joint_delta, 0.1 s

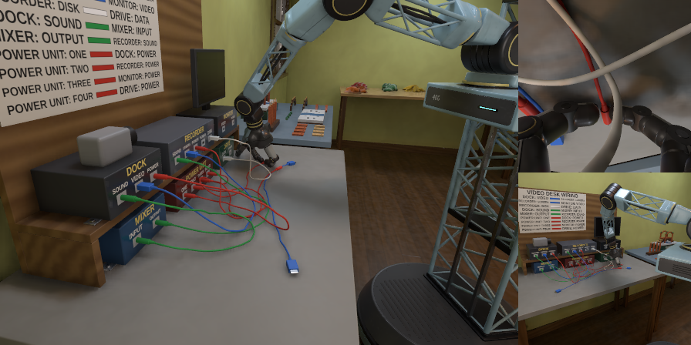R joints -10 72 -42 90 30 42 18, 669 -313 5, -26 -31 -92, 60 -80 10, 10, tips 0 -18 156, 30 125 157, 0 15 160, -30 125 156. Torso joints 583. Camera 847 884 421, -12 -93 -35, -99 12 2

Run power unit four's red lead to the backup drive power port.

R499505500498501496503496t500501502i500500500m500498500r500499500
